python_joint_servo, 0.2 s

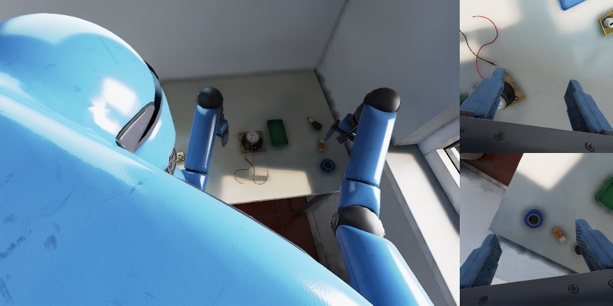R joints -22 39 71 0 -109 22, 605 1 282, 0 0 -100, 0 100 0, 94. L joints 30 -2 118 0 -115 -20, 364 378 212, 2 0 -100, -18 98 0, 76. Torso joints 832. Camera 77 43 938, 34 30 -89, 67 -74 0
right.servo_j([-0.391, 0.676, 1.230, 0.000, -1.907, 0.391])
right.gripper.move(0.094)
left.servo_j([0.523, -0.043, 2.058, 0.005, -1.999, -0.344])
left.gripper.move(0.076)
torso.move(0.832)

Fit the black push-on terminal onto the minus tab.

left.servo_j([0.440, -0.036, 2.052, 0.003, -1.981, -0.105])
left.gripper.move(0.069)
